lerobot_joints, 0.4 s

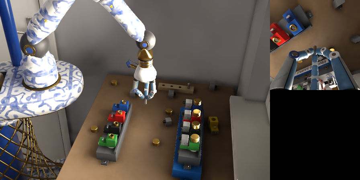R joints 17 30 1 110 -1 39 -26, 484 -116 941, 1 0 -100, 98 19 1, 7, tips 0 -12 146, 10 5 146, -10 6 146. Torso joints 586. Base. Camera 301 -1218 1758, 10 81 -58, 99 -13 0
{"j1.pos": 16.5, "j2.pos": 30.4, "j3.pos": 1.4, "j4.pos": 109.9, "j5.pos": -0.6, "j6.pos": 39.0, "j7.pos": -26.0, "grip.pos": 5, "thumb_x.pos": 0.0, "thumb_y.pos": -11.7, "thumb_z.pos": 146.2, "index_x.pos": 9.6, "index_y.pos": 5.4, "index_z.pos": 146.3, "middle_x.pos": -10.2, "middle_y.pos": 5.8, "middle_z.pos": 146.4, "t1.pos": 585.7, "forward.pos": 0.0, "left.pos": 0.0, "turn_left.pos": 0.0}

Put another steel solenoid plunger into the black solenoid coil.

{"j1.pos": 29.5, "j2.pos": 23.1, "j3.pos": 0.3, "j4.pos": 119.3, "j5.pos": 0.0, "j6.pos": 37.4, "j7.pos": -40.2, "grip.pos": 0, "thumb_x.pos": 0.0, "thumb_y.pos": -3.6, "thumb_z.pos": 142.1, "index_x.pos": -1.5, "index_y.pos": -1.1, "index_z.pos": 139.5, "middle_x.pos": -0.1, "middle_y.pos": -0.2, "middle_z.pos": 140.4, "t1.pos": 585.7, "forward.pos": -0.1, "left.pos": 0.1, "turn_left.pos": 0.0}
